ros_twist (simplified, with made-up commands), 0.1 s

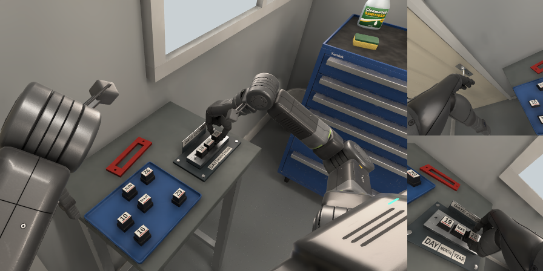R 392 -527 51, 1 1 -100, 97 -26 1, 7, tips 15 31 124, 16 61 126, 7 44 65, -10 42 58, -22 41 52. L 518 -48 268, 0 0 -100, -100 0 0, 96, tips 15 12 123, 21 -106 124, 4 -106 125, -13 -107 122, -28 -104 102. Camera 211 113 662, 24 -69 -68, -92 -38 6

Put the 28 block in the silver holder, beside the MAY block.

right_twist: {linear: {x: -0.004, y: -0.005, z: -0.017}, angular: {x: 0.00, y: 0.00, z: 0.00}}
right_gripper: {position: 0.000}
right_thumb: {thumb_x: 0.000, thumb_y: 0.000, thumb_z: 0.000}
right_index: {index_x: 0.000, index_y: 0.000, index_z: 0.000}
right_middle: {middle_x: 0.000, middle_y: 0.000, middle_z: 0.000}
right_ring: {ring_x: 0.000, ring_y: 0.000, ring_z: 0.000}
right_little: {little_x: 0.000, little_y: 0.000, little_z: 0.000}
left_twist: {linear: {x: 0.000, y: 0.000, z: 0.000}, angular: {x: 0.00, y: 0.00, z: 0.00}}
left_gripper: {position: 0.096}
left_thumb: {thumb_x: 0.000, thumb_y: 0.000, thumb_z: 0.000}
left_index: {index_x: 0.000, index_y: 0.000, index_z: 0.000}
left_middle: {middle_x: 0.000, middle_y: 0.000, middle_z: 0.000}
left_ring: {ring_x: 0.000, ring_y: 0.000, ring_z: 0.000}
left_little: {little_x: 0.000, little_y: 0.000, little_z: 0.000}
